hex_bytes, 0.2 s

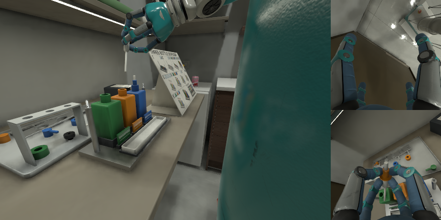R -100 -49 406, -89 42 19, 44 90 7, 17, tips 0 -15 122, 16 0 122, 0 15 123, -16 0 122. L -444 -57 -293, 0 100 0, 51 0 86, 126, tips 0 73 123, 73 0 123, 0 -73 123, -73 0 123. Base. Head -60 20. Camera 221, 0 35 94, 100 0 0

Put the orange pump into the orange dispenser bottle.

7B37DC81C94572D5ADFBC800800800800800800800800800800800800800800800800800800000800800800800800800800800800800800800800800800800800
